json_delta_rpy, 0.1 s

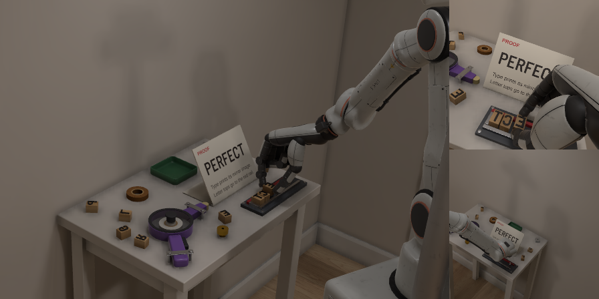R 561 71 48, -6 34 -94, 93 35 7, 11, tips 21 45 176, 22 89 178, 10 64 89, -14 61 79, -31 60 72. Camera -776 1041 993, 76 -47 -46, -50 -87 6

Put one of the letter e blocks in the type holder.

{"arm": {"position": {"x": -0.5, "y": 1.4, "z": -2.0}, "grip": 0.00}}
